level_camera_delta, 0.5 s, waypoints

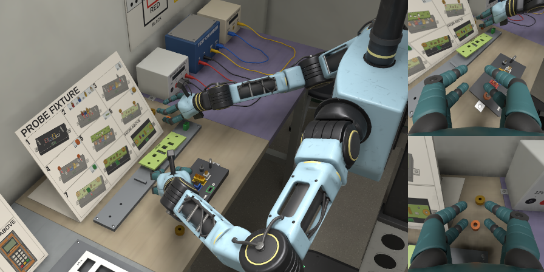R -125 1035 1274, -79 51 34, 40 0 92, 29, tips 19 -23 131, 19 23 131, -19 23 131, -19 -23 131. L -89 969 911, -15 57 80, 98 0 19, 28, tips 19 22 131, 19 -22 131, -19 -22 131, -19 22 131. Base. Camera 1080, 0 67 74, 100 0 0

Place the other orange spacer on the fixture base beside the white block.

R499514499500500500501t500500500i500500500m500500500r500500500 L500500500500500500499t500500499i500500500m500500500r500500500 B500500500
